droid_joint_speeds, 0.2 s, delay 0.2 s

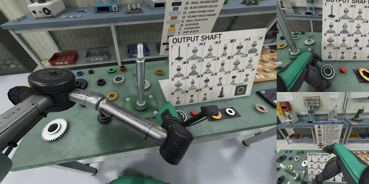R joints 125 69 -61 93 -71 86 -132, 502 -258 461, 0 61 -79, 100 0 0, 96, tips 15 -12 123, 21 106 124, 4 106 125, -13 107 122, -28 104 102. L joints 90 12 -103 122 21 -96 156, 423 -117 37, 31 -53 -79, -86 -51 1, 48, tips 15 -4 125, 15 -90 126, 6 -44 74, -10 -40 66, -21 -39 60. Torso joints 155. Base. Camera 192 10 431, 66 9 -75, 11 -99 -3

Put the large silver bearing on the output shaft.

[-0.01, 0.01, 0.00, 0.01, 0.00, -0.01, 0.00, 0.00, 0.000, 0.000, 0.000, 0.000, 0.000, 0.000, 0.000, 0.000, 0.000, 0.000, 0.000, 0.000, 0.000, 0.000, 0.000, -0.18, -0.02, 0.09, -0.10, -0.13, 0.00, -0.13, 0.50, 0.000, 0.000, 0.000, 0.000, 0.000, 0.000, 0.000, 0.000, 0.000, 0.000, 0.000, 0.000, 0.000, 0.000, 0.000, 0.004, 0.000, 0.000, 0.00]
